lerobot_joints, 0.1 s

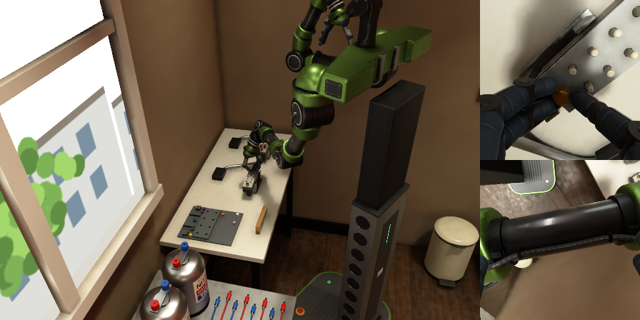R joints -5 79 126 -4 115 2, 275 -198 1626, 0 0 -100, 100 0 0, 126, tips 0 -75 146, 12 74 147, -12 74 147. L joints -28 26 61 -37 -93 -81, 579 24 956, -1 -4 -100, 33 94 -4, 12, tips 0 18 145, 12 -11 146, -12 -11 146. Torso joints 815. Base. Camera -663 1274 2261, 60 -56 -58, -71 -70 -5
{"right_j1.pos": -5.2, "right_j2.pos": 79.2, "right_j3.pos": 126.2, "right_j4.pos": -3.7, "right_j5.pos": 114.6, "right_j6.pos": 2.5, "right_grip.pos": 100, "right_thumb_x.pos": 0.0, "right_thumb_y.pos": -74.8, "right_thumb_z.pos": 145.6, "right_index_x.pos": 11.5, "right_index_y.pos": 73.6, "right_index_z.pos": 146.7, "right_middle_x.pos": -11.5, "right_middle_y.pos": 73.6, "right_middle_z.pos": 146.7, "left_j1.pos": -28.2, "left_j2.pos": 26.2, "left_j3.pos": 61.1, "left_j4.pos": -37.3, "left_j5.pos": -93.1, "left_j6.pos": -81.3, "left_grip.pos": 10, "left_thumb_x.pos": 0.0, "left_thumb_y.pos": 18.3, "left_thumb_z.pos": 145.4, "left_index_x.pos": 11.5, "left_index_y.pos": -10.8, "left_index_z.pos": 145.8, "left_middle_x.pos": -11.5, "left_middle_y.pos": -11.3, "left_middle_z.pos": 145.9, "t1.pos": 815.2, "forward.pos": 0.0, "left.pos": 0.0, "turn_left.pos": 0.0}

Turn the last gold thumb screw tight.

{"right_j1.pos": -5.3, "right_j2.pos": 79.3, "right_j3.pos": 126.2, "right_j4.pos": -3.7, "right_j5.pos": 114.5, "right_j6.pos": 2.5, "right_grip.pos": 100, "right_thumb_x.pos": 0.0, "right_thumb_y.pos": -74.8, "right_thumb_z.pos": 145.6, "right_index_x.pos": 11.5, "right_index_y.pos": 73.6, "right_index_z.pos": 146.8, "right_middle_x.pos": -11.5, "right_middle_y.pos": 73.6, "right_middle_z.pos": 146.8, "left_j1.pos": -26.6, "left_j2.pos": 34.3, "left_j3.pos": 47.4, "left_j4.pos": -28.5, "left_j5.pos": -107.8, "left_j6.pos": -49.1, "left_grip.pos": 4, "left_thumb_x.pos": 0.0, "left_thumb_y.pos": 13.3, "left_thumb_z.pos": 145.4, "left_index_x.pos": 11.5, "left_index_y.pos": -7.9, "left_index_z.pos": 146.6, "left_middle_x.pos": -11.5, "left_middle_y.pos": -7.7, "left_middle_z.pos": 147.0, "t1.pos": 815.2, "forward.pos": 0.2, "left.pos": 0.2, "turn_left.pos": 0.0}
